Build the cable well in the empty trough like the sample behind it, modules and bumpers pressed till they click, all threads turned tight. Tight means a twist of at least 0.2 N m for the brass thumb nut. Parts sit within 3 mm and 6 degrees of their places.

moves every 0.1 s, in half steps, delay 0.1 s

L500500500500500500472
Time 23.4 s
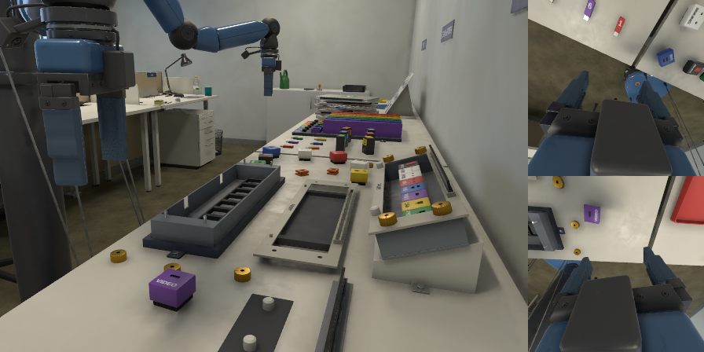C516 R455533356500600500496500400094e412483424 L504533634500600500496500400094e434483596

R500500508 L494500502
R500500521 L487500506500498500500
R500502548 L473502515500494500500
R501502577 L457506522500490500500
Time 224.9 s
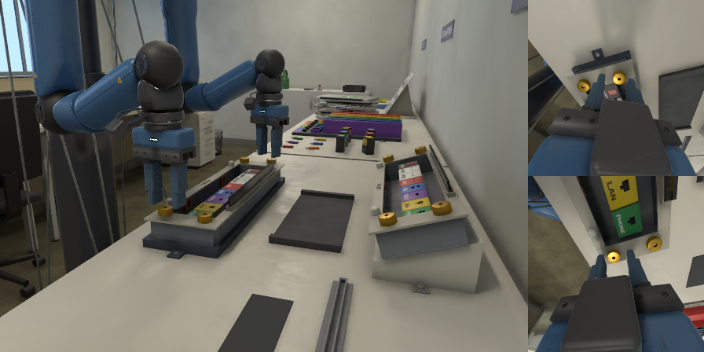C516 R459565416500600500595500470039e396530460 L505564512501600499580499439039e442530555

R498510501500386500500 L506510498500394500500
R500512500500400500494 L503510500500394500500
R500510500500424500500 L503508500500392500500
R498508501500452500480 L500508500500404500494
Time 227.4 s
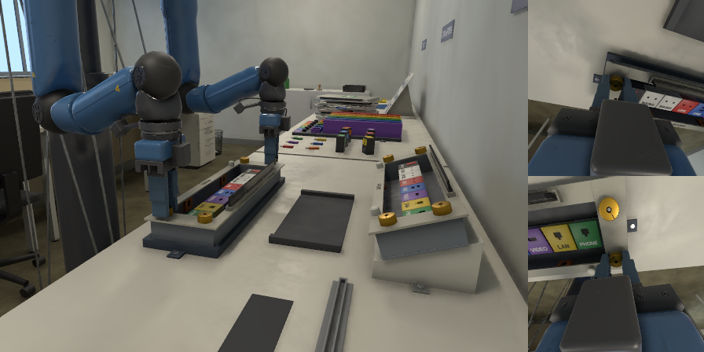C516 R458569416500600500467500405024e395530461 L506569512500600500469500405024e443530555

R500500500500612500500 L502500499500614500500
R500500500500612500500 L502500499500612500500
R500500500500614500500 L502500499500612500500
R500500500500614500500 L500500497500614500500
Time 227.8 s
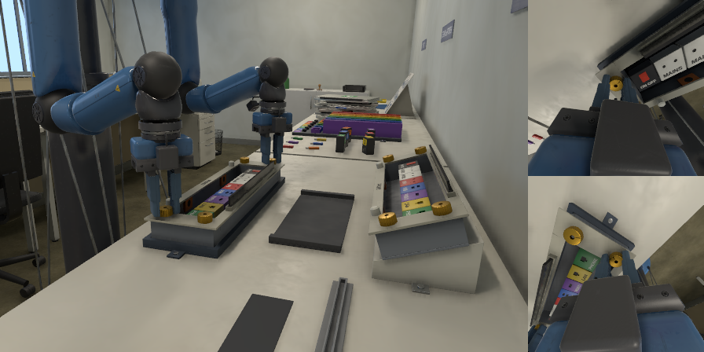C516 R458569416500600500411500454024e395530461 L506569512500600500412500453024e442530555

R500500500500612500500 L500500497498614501500
R500500500500612500500 L499500498498612501500
R500500500500614500500 L500500500499612498500
R500500500500614500500 L500500500500614500500
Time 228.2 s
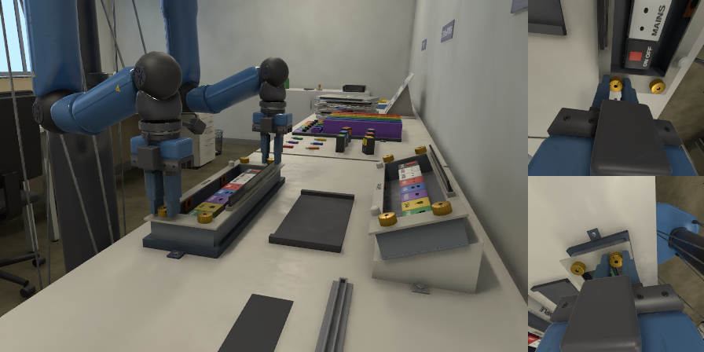C516 R458569416500600500412500548024e395530461 L506569511500600500412500547024e443530555

R500500500500612500500 L500500500500614500500
R500500500500612500500 L500500500498614501500
R500500500500614500500 L500500500498612501500
R500500500500610500510 L500500500500608500510
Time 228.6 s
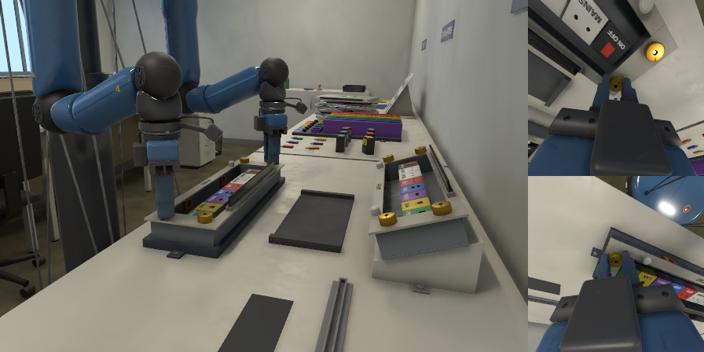C516 R458569416500600500480500598024e395530461 L506569512500600500480500598024e442530555

R500500500500586500509 L502500499500588500500
R500500500500560500500 L502500499498560501500
R500500500500532500500 L500500500499532498500
hold
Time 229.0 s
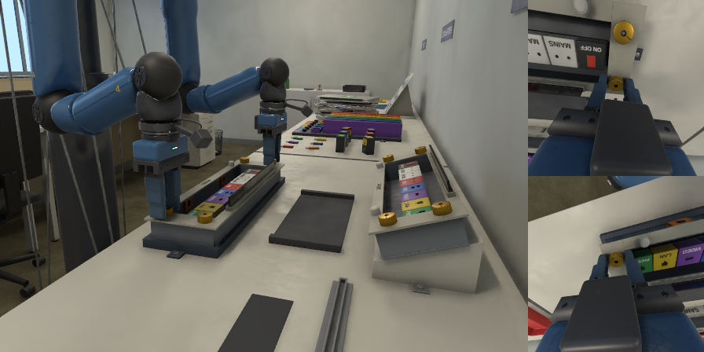C516 R458569416500600500538500593034e395530461 L506569511500600500537500593034e443530555

L498498501500500500500
R500500500500500500500
L500500500
hold
hold
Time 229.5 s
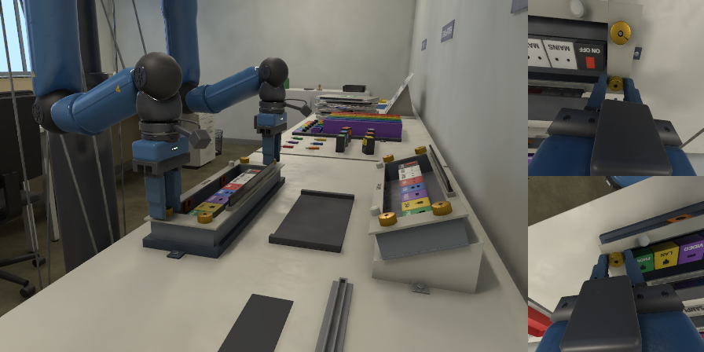C516 R458569416500600500539500592033e395530461 L506569511500600500538500592034e442530555

hold
R500498500500452500500 L500500500500452500500
R500498500500402500500 L500500500500404500500
R500500500500388500500 L500500500500388500500
R500500500500388500500 L500498500500386500500
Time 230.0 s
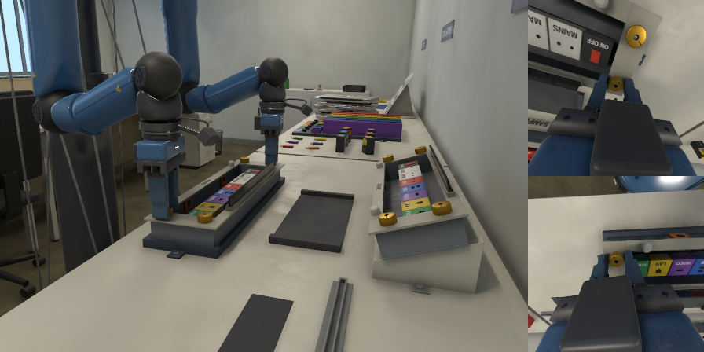C516 R458569416500600500504500600033e395530461 L506569511500600500503500600034e442530555

R500500500500388500500 L500498500500388500500
R500500500500386500500 L500500500500388500500
R500500500500386500500 L500500500500386500500
R500500500500388500500 L498500501500386500500
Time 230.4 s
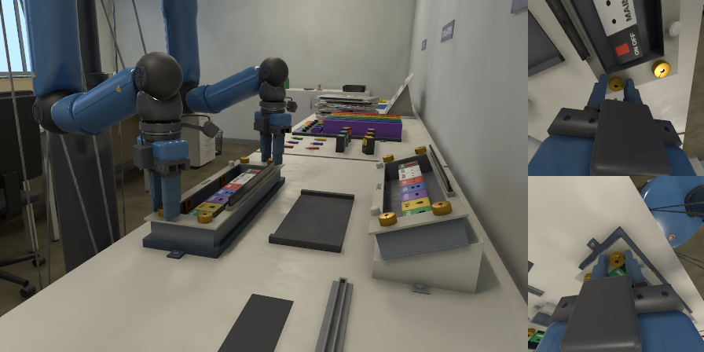C516 R458569416500600500426500567033e395530461 L506569511500600500425500567034e442530555

R500500500500388500500 L498500501500388500500
R498498501500386500500 L500500500501388502500
R498498501500386500500 L500500500501386502500
R500500500501388502500 L500500500500386500500
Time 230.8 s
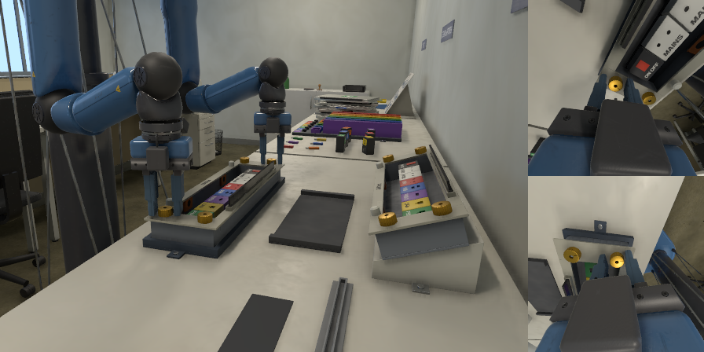C516 R458569416500600500401500487033e394530461 L506569512500600500401500486034e442530555

R502500499500388500500 L500498500500388500500
R500500500500386500500 L500498500500388500500
R498500501500386500500 L500500500500386500500
R500500500500388500500 L500500500500386500500
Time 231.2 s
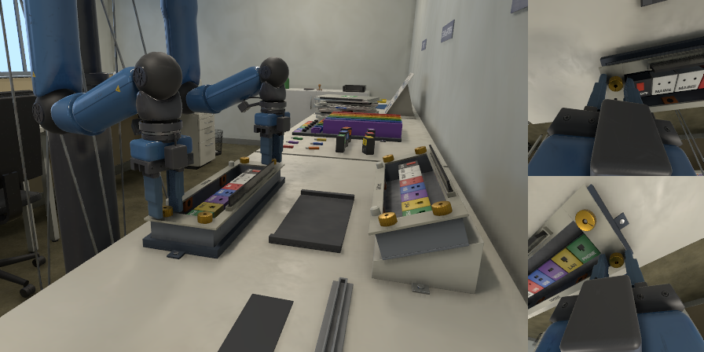C516 R458569416500600500446500416033e395530461 L506569512500600500447500415034e442530555

R500498500500388500500 L500500500500388500500
R500498500500388500500 L500500500500388500500
R500500500500386500500 L499500498500386500500
R500500500500386500500 L499500498500388500500
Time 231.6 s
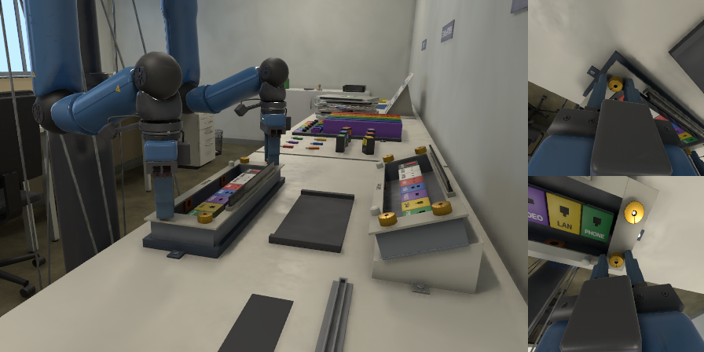C516 R458569416500600500530500404033e395530461 L506569511500600500531500405034e442530555

R500500500500388500500 L500498500500388500500
R500500500500388500500 L500498500500386500500
R500500500500386500500 L500500500500386500500
R500500500500386500500 L500500500500388500500
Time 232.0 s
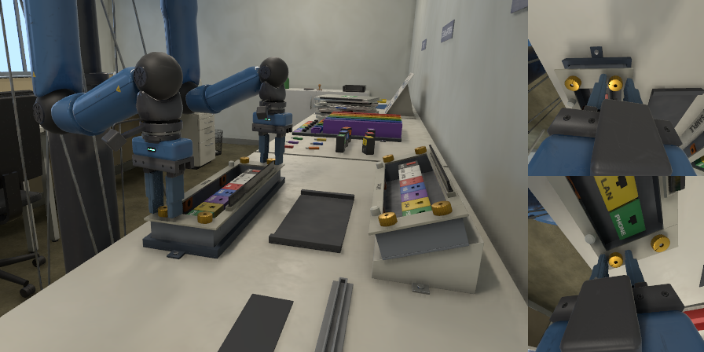C516 R458569416500600500592500461033e395530460 L506569511500600500593500463034e442530555

R500500500500388500500 L498500501500388500500
R500498500500392500487 L498500501500392500486
R500498500500412500500 L500500500500412500500
R500500500500440497500 L500500500501440502500
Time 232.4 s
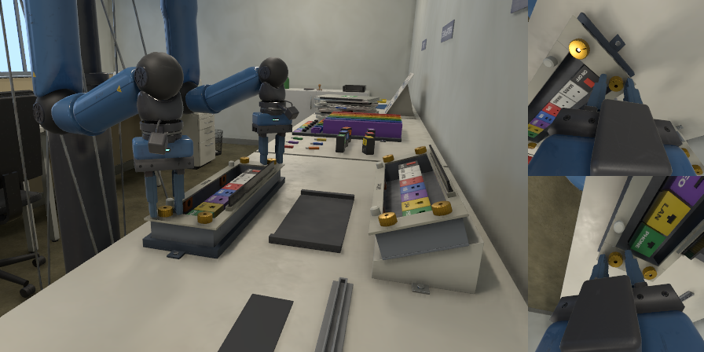C516 R458569416499600500590500544033e395530460 L506569511500600500589500545034e442530555

R500500500502470499500 L500498500501468502500
R498500501500490500500 L500498500500490500500
hold
hold
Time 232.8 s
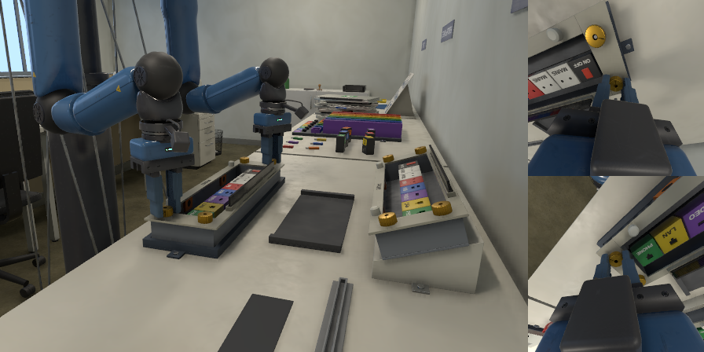C516 R458569416500600500573500568024e395530461 L506569512500600500572500569024e442530555

hold
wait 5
R500500500500550500500 L500498500500548500500
R500500500500598500500 L500498500500598500500
R500500500500610500500 L500498500499612498500
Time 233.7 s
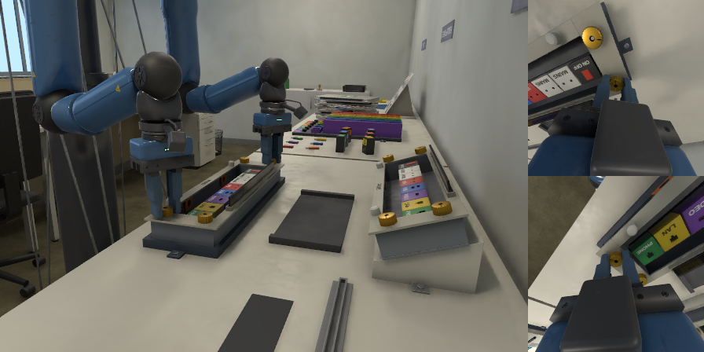C516 R458569416500600500583500556024e395530461 L506569512500600500582500557024e443530555

R501500502500612500500 L500498500500612500500
R501500502500614500500 L500498500500612500500
R501500502500614500500 L500498500498614501500
R501500502500612500500 L500498500498614501500
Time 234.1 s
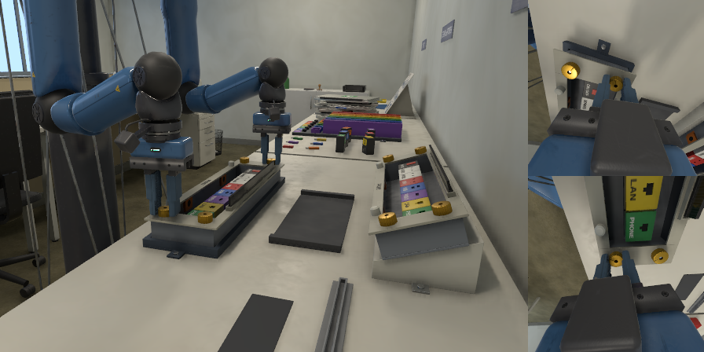C516 R458569416500600500596500473024e395530461 L506569511500600500597500474024e442530555

R501500502500612500500 L500498500500612500500
R501500502500612500500 L500498500500612500500
R501500502500614500500 L500498500498614501500
R503500500502614499500 L500498500500614500500
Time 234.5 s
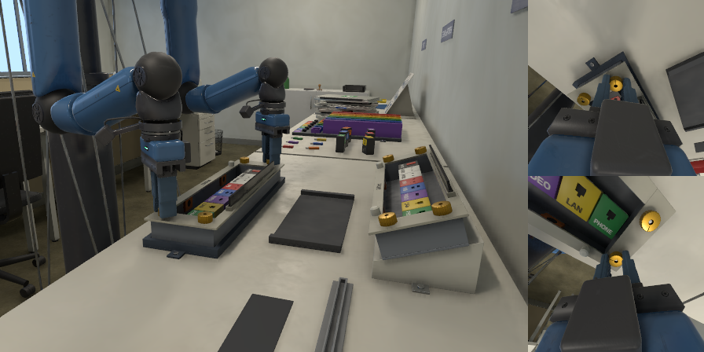C516 R458569416500600500542500409024e395530461 L506569512500600500543500410024e442530555

R503500500502612499500 L500498500500612500500
R503500500500612500500 L502498499500612500500
R503500500500614500500 L502498499500614500500
R502500499500614500500 L502498499500614500500
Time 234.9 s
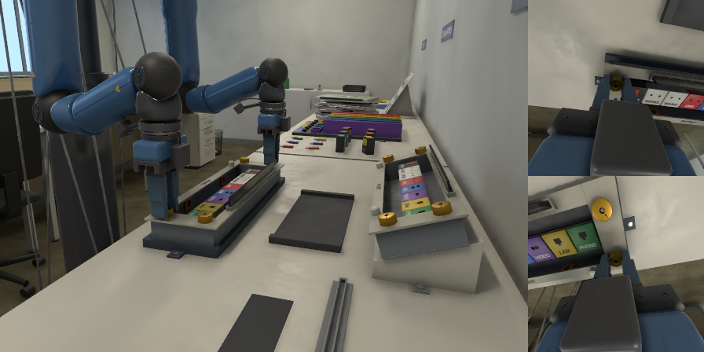C516 R458569416500600500457500410024e395530461 L506569512500600500459500409024e442530555

R502500499500612500500 L500498500500614500500
R502500499500612500500 L500498500500612500500
R502500499500614500500 L500498500500612500500
R502500499500614500500 L500498500500614500500
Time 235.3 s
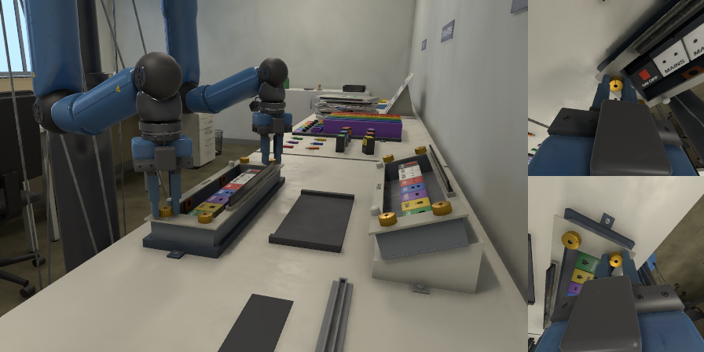C516 R458569416500600501407500464024e395530461 L506569512500600500407500463024e442530555

R502500499500614500500 L499498498500614500500
R502500499498612501500 L499498498500612500500
R500500497498612501500 L499498498501614502500
R499500498500614500500 L499498498501614502500
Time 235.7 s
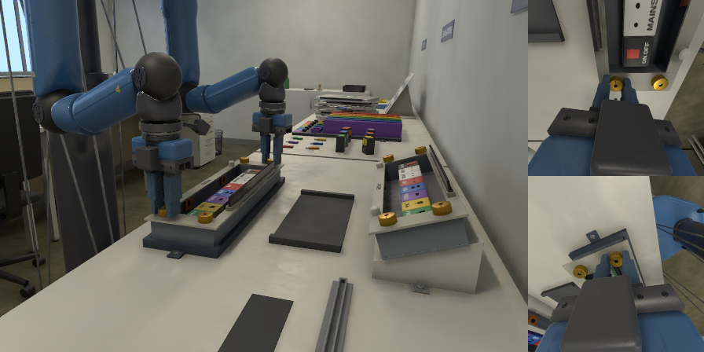C516 R458569416500600500418500557024e395530461 L506569512500600500417500556024e442530555

R500500500500614500500 L499498498500612500500
R500500500500612500500 L499498498500612500500
R500500500500608500510 L499498498500610500510
R500500500500588500509 L499498498498588501500
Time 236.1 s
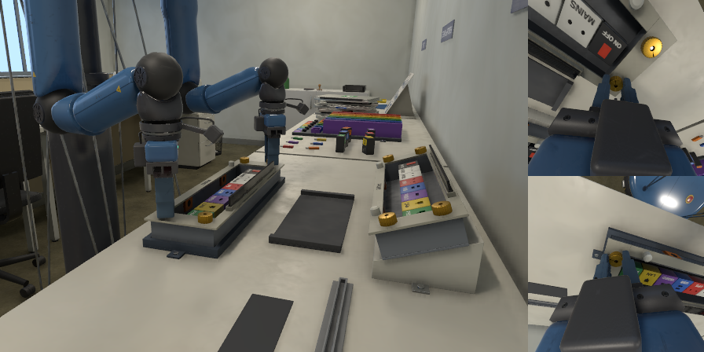C516 R458569416500600500491500600024e395530461 L506569512500600500490500599024e442530555

R500500500500562500500 L500498500500560500500
R500500500500532500500 L500498500500532500500
hold
hold
